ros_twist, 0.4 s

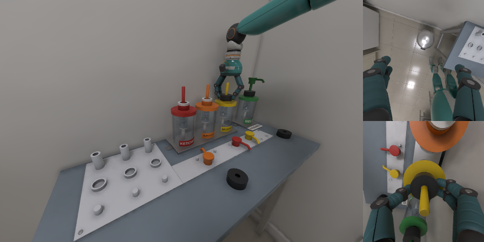R 422 -605 176, -1 2 -100, 100 2 -1, 44, tips 0 -30 145, 12 32 146, -12 30 146. L 490 290 369, 0 0 -100, 0 -100 0, 126, tips 0 75 145, 12 -74 147, -12 -74 147. Base. Head -45 24. Camera 174 -65 296, 65 -64 -41, -70 -71 0

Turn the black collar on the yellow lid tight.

right_twist: {linear: {x: 0.000, y: 0.000, z: 0.003}, angular: {x: 0.00, y: 0.00, z: 0.00}}
right_gripper: {position: 0.049}
right_thumb: {thumb_x: 0.000, thumb_y: -0.087, thumb_z: 0.032}
right_index: {index_x: 0.000, index_y: 0.078, index_z: 0.021}
right_middle: {middle_x: 0.000, middle_y: 0.074, middle_z: 0.022}
left_twist: {linear: {x: 0.000, y: 0.000, z: 0.000}, angular: {x: 0.00, y: 0.00, z: 0.00}}
left_gripper: {position: 0.126}
left_thumb: {thumb_x: 0.000, thumb_y: 0.000, thumb_z: 0.000}
left_index: {index_x: 0.000, index_y: 0.000, index_z: 0.000}
left_middle: {middle_x: 0.000, middle_y: 0.000, middle_z: 0.000}
cmd_vel: {linear: {x: 0.000, y: 0.000}, angular: {z: 0.000}}
head: {pan: 0.00, tilt: 0.00}
